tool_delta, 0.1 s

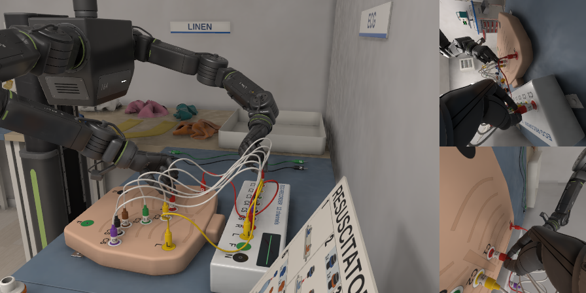R -110 349 757, 62 66 -42, 54 2 84, 0, tips 12 29 105, 14 48 106, 5 36 62, -8 34 56, -18 32 50. L 104 329 848, 38 64 -67, 89 -6 45, 1, tips 12 -29 104, 13 -49 105, 6 -36 62, -8 -34 56, -18 -32 50. Base. Camera 431, 0 30 95, 100 0 0

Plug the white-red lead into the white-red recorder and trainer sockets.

R500500502500500500499t502505498i501493497m500500500r500500499l501500500 L501501502500500500499t500497500i500504500m500500500r500500500l500500500 B500500500
